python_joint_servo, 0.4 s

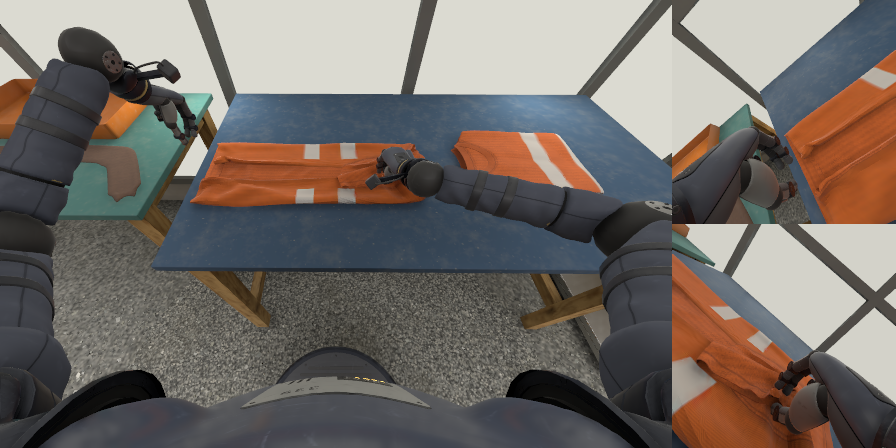R joints 69 44 -88 104 16 -53 76, 634 -138 833, 37 6 -93, 92 16 37, 17, tips 15 29 124, 24 62 125, 6 61 125, -10 40 66, -22 39 59. L joints 65 48 -39 79 56 -85 16, 646 375 953, -9 1 -100, -100 1 9, 21, tips 15 -29 124, 24 -65 126, 6 -65 125, -10 -40 66, -21 -39 60. Torso joints 615. Base. Head 0 55. Camera 122 0 1315, 57 0 -82, 0 -100 0
right.servo_j([1.210, 0.767, -1.538, 1.817, 0.271, -0.928, 1.320])
right.gripper.move(0.017)
right.move_thumb(0.015, 0.029, 0.124)
right.move_index(0.024, 0.062, 0.125)
right.move_middle(0.006, 0.061, 0.125)
right.move_ring(-0.010, 0.040, 0.066)
right.move_little(-0.022, 0.039, 0.059)
left.servo_j([1.128, 0.832, -0.686, 1.382, 0.975, -1.491, 0.274])
left.gripper.move(0.021)
left.move_thumb(0.015, -0.029, 0.124)
left.move_index(0.024, -0.065, 0.126)
left.move_middle(0.006, -0.065, 0.125)
left.move_ring(-0.010, -0.040, 0.066)
left.move_little(-0.021, -0.039, 0.060)
torso.move(0.615)
base.move(0.000, 0.000, 0.000)
head.move(-0.001, 0.961)

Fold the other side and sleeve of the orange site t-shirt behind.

right.gripper.move(0.004)
right.move_thumb(0.015, 0.036, 0.124)
right.move_index(0.024, 0.054, 0.125)
right.move_middle(0.006, 0.053, 0.125)
right.move_little(-0.021, 0.039, 0.059)
